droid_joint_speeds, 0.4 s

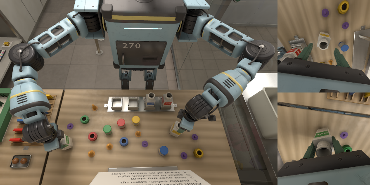R joints 93 50 -98 73 -90 78 -87, 530 -400 91, -1 -1 -100, -94 -34 1, 50. L joints 111 38 -110 98 97 -77 -57, 469 198 165, 0 1 -100, 90 -43 0, 72. Torso joints 512. Base. Camera 678 -50 863, -48 5 -88, 2 100 4

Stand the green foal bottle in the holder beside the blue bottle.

[0.21, 0.09, 0.07, 0.29, 0.03, 0.25, 0.28, 0.60, 0.00, 0.00, 0.00, 0.00, 0.00, 0.00, 0.00, 0.35, 0.000, 0.000, 0.000, 0.000]
